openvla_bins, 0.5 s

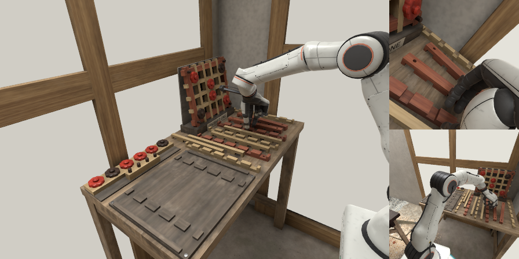R 274 -27 1113, 5 90 44, 58 -39 72, 27, tips 21 42 177, 34 90 178, 9 91 178, -14 57 94, -31 56 84. Base. Camera 524, -6 -90 -44

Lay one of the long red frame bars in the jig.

130 139 135 128 128 128 56 128 127 128 128 129 128 128 128 128 128 128 128 128 128 128 128 128 128
